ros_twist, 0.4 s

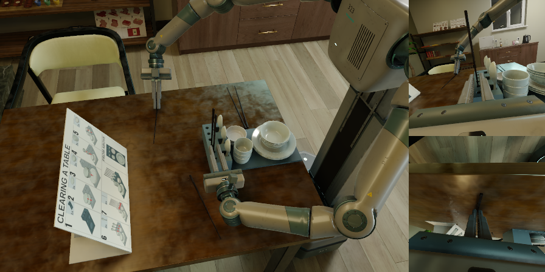R 734 -310 20, 17 69 -70, -97 24 0, 5. L 576 46 109, -7 -100 -7, -100 7 0, 17. Base. Camera 809 712 1039, -18 -61 -77, -97 26 2

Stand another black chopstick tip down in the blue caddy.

right_twist: {linear: {x: -0.018, y: 0.024, z: 0.137}, angular: {x: -0.13, y: -0.08, z: 0.12}}
right_gripper: {position: 0.000}
left_twist: {linear: {x: 0.013, y: 0.100, z: 0.034}, angular: {x: 0.10, y: 0.01, z: 0.01}}
left_gripper: {position: 0.017}
cmd_vel: {linear: {x: 0.000, y: 0.000}, angular: {z: 0.000}}
